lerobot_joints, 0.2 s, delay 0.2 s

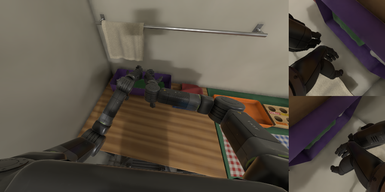R joints 62 16 -85 97 -9 -78 -10, 574 -31 973, 79 -57 -20, 52 81 -26, 45, tips 15 17 125, 21 77 125, 4 77 125, -13 77 122, -28 79 109. L joints 24 7 -24 101 -8 -52 -73, 611 137 974, 85 48 -19, -43 86 27, 45, tips 15 -17 124, 21 -77 125, 4 -77 125, -12 -77 122, -28 -79 110. Torso joints 334. Base. Head 5 52. Camera 74 7 1418, 60 5 -80, 9 -100 0
{"right_j1.pos": 62.3, "right_j2.pos": 16.4, "right_j3.pos": -84.9, "right_j4.pos": 97.3, "right_j5.pos": -8.8, "right_j6.pos": -78.4, "right_j7.pos": -9.5, "right_grip.pos": 47, "right_thumb_x.pos": 14.8, "right_thumb_y.pos": 16.9, "right_thumb_z.pos": 124.5, "right_index_x.pos": 21.1, "right_index_y.pos": 76.9, "right_index_z.pos": 125.1, "right_middle_x.pos": 4.2, "right_middle_y.pos": 76.8, "right_middle_z.pos": 125.5, "right_ring_x.pos": -12.8, "right_ring_y.pos": 76.9, "right_ring_z.pos": 121.9, "right_little_x.pos": -27.8, "right_little_y.pos": 78.9, "right_little_z.pos": 109.4, "left_j1.pos": 24.4, "left_j2.pos": 7.3, "left_j3.pos": -24.1, "left_j4.pos": 101.4, "left_j5.pos": -7.6, "left_j6.pos": -51.8, "left_j7.pos": -72.5, "left_grip.pos": 47, "left_thumb_x.pos": 15.0, "left_thumb_y.pos": -16.9, "left_thumb_z.pos": 124.4, "left_index_x.pos": 21.2, "left_index_y.pos": -76.7, "left_index_z.pos": 125.1, "left_middle_x.pos": 4.2, "left_middle_y.pos": -76.7, "left_middle_z.pos": 125.2, "left_ring_x.pos": -12.1, "left_ring_y.pos": -77.4, "left_ring_z.pos": 122.1, "left_little_x.pos": -27.9, "left_little_y.pos": -79.5, "left_little_z.pos": 109.6, "t1.pos": 334.2, "forward.pos": 0.0, "left.pos": 0.0, "turn_left.pos": 0.0, "pan.pos": 5.0, "tilt.pos": 51.9}

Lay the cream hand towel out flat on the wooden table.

{"right_j1.pos": 64.3, "right_j2.pos": 15.6, "right_j3.pos": -88.9, "right_j4.pos": 96.3, "right_j5.pos": -9.5, "right_j6.pos": -78.5, "right_j7.pos": -15.8, "right_grip.pos": 47, "right_thumb_x.pos": 15.0, "right_thumb_y.pos": 17.5, "right_thumb_z.pos": 124.5, "right_index_x.pos": 21.0, "right_index_y.pos": 77.0, "right_index_z.pos": 125.1, "right_middle_x.pos": 4.2, "right_middle_y.pos": 76.9, "right_middle_z.pos": 125.4, "right_ring_x.pos": -12.8, "right_ring_y.pos": 76.6, "right_ring_z.pos": 121.8, "right_little_x.pos": -27.8, "right_little_y.pos": 78.8, "right_little_z.pos": 109.3, "left_j1.pos": 26.0, "left_j2.pos": 13.5, "left_j3.pos": -30.5, "left_j4.pos": 101.4, "left_j5.pos": -10.5, "left_j6.pos": -50.1, "left_j7.pos": -72.4, "left_grip.pos": 46, "left_thumb_x.pos": 15.1, "left_thumb_y.pos": -17.1, "left_thumb_z.pos": 124.4, "left_index_x.pos": 21.1, "left_index_y.pos": -76.3, "left_index_z.pos": 125.0, "left_middle_x.pos": 4.2, "left_middle_y.pos": -76.7, "left_middle_z.pos": 125.1, "left_ring_x.pos": -12.0, "left_ring_y.pos": -77.4, "left_ring_z.pos": 122.0, "left_little_x.pos": -27.9, "left_little_y.pos": -79.6, "left_little_z.pos": 109.5, "t1.pos": 334.1, "forward.pos": -0.2, "left.pos": 0.0, "turn_left.pos": 0.0, "pan.pos": 5.0, "tilt.pos": 51.8}
